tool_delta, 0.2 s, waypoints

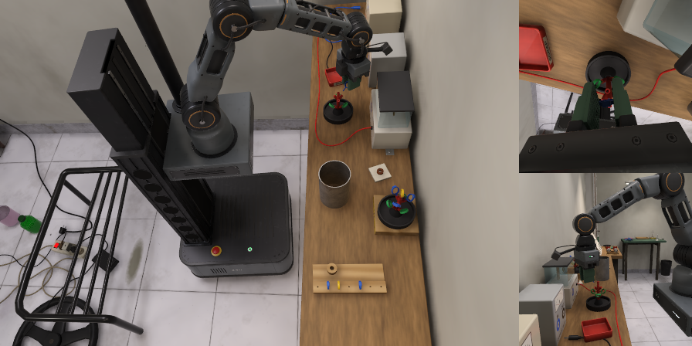R 141 905 854, -3 100 -1, 42 0 -91, 20. Base. Camera 1028, -13 84 52, 99 15 0

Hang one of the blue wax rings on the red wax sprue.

R499499503500500500499
